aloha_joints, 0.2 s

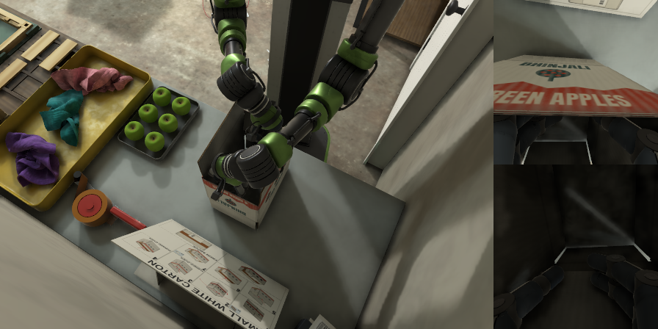R joints -19 -11 122 -140 80 -52, 388 -19 178, 4 17 -99, -25 -95 -17, 26, tips 0 -21 146, 12 20 147, -12 23 148. L joints -26 27 75 44 -91 106, 555 -101 176, -2 -8 -100, -25 -97 8, 25, tips 0 21 145, 12 -22 147, -12 -21 147. Torso joints 754. Base. Camera 890 47 1062, -42 -12 -90, -26 97 -1
[-0.445, 0.475, 1.305, 0.760, -1.585, 1.852, 0.20, 0.000, 0.021, 0.145, 0.012, -0.022, 0.147, -0.012, -0.021, 0.147, -0.336, -0.199, 2.130, -2.439, 1.402, -0.910, 0.21, 0.000, -0.021, 0.146, 0.012, 0.020, 0.147, -0.012, 0.023, 0.148, 0.754, 0.000, 0.000, 0.000]

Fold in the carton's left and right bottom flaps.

[-0.443, 0.475, 1.303, 0.768, -1.592, 1.834, 0.20, 0.000, 0.021, 0.145, 0.012, -0.021, 0.147, -0.012, -0.021, 0.147, -0.351, -0.200, 2.129, -2.454, 1.380, -0.888, 0.20, 0.000, -0.021, 0.146, 0.012, 0.020, 0.147, -0.012, 0.020, 0.147, 0.754, 0.000, 0.000, 0.000]
